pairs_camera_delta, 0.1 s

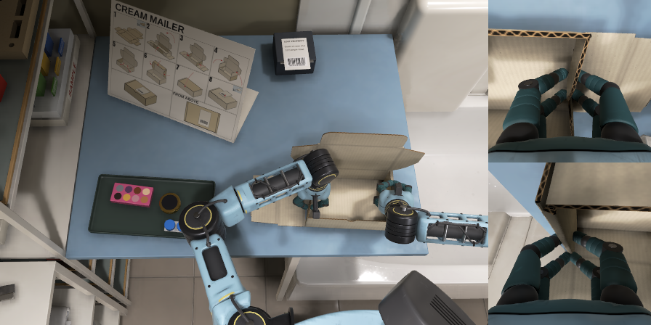R 394 74 1317, 19 -30 93, -98 -8 18, 4, tips 18 -10 131, 19 10 129, -19 6 130, -19 -4 130. L 178 103 1355, 0 42 91, -100 -2 1, 4, tips 18 10 130, 19 -10 131, -19 -10 130, -19 10 131. Base. Camera 2159, 0 -41 -91

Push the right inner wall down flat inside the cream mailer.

R: position x=+1 y=+0 z=+0 rotation rx=-0.5 ry=+0.1 rz=+0.5 grip=-4 thumb thumb_x=+0 thumb_y=+15 thumb_z=-7 index index_x=+0 index_y=-10 index_z=-4 middle middle_x=+0 middle_y=-31 middle_z=-21 ring ring_x=+0 ring_y=+30 ring_z=-21 | L: position x=+0 y=+0 z=+0 grip=+26 thumb thumb_x=+0 thumb_y=+13 thumb_z=+0 index index_x=+0 index_y=-14 index_z=+0 middle middle_x=+0 middle_y=-12 middle_z=+0 ring ring_x=+0 ring_y=+14 ring_z=+0 | base forward=+0 left=+0 turn_left=+0.0
